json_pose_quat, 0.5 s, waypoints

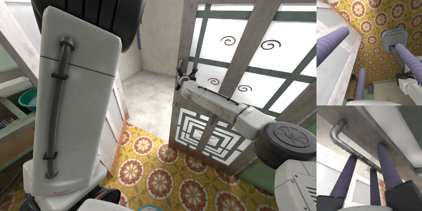R 857 288 1059, 81 58 -5, 58 -81 0, 52. L 556 444 1279, 0 0 -100, 0 -100 0, 116. Camera 130 44 1408, 66 37 -66, 49 -87 0
{"right": {"position": [0.857, 0.288, 1.059], "rotation": [0.209, -0.690, -0.222, -0.656], "gripper": 0.052}, "left": {"position": [0.556, 0.444, 1.279], "rotation": [0.000, 1.000, 0.000, 0.000], "gripper": 0.116}}

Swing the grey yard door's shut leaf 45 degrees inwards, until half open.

{"right": {"position": [0.859, 0.287, 1.060], "rotation": [0.209, -0.690, -0.221, -0.657]}}
